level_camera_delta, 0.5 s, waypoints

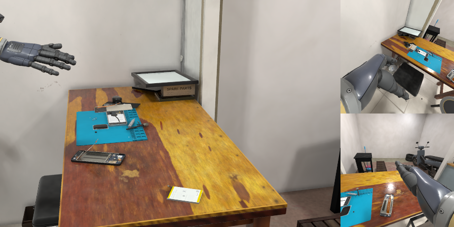R -349 288 1131, 45 78 44, 88 -32 -35, 28, tips 60 100 77, 26 138 104, 4 149 106, -17 142 101, -39 117 92. L -734 336 1431, 61 72 -34, -44 -5 -90, 96, tips 15 12 123, 21 -106 124, 4 -106 125, -13 -107 122, -28 -104 102. Camera 583, 0 35 94, 100 -1 0

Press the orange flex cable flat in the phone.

R500500500500500500472t463445504i492413522m502394470r507397470l516421470 L500500500500500500500
